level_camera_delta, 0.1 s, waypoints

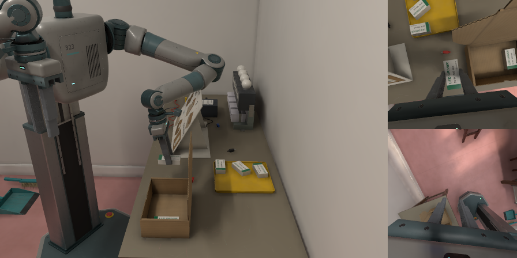R -346 339 715, 0 100 0, -85 0 53, 40. L -99 693 1182, 21 98 0, -5 1 -100, 41. Base. Camera 817, 0 43 90, 100 0 0

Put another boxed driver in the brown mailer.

R500500500 L486500402499504500490 B500499499
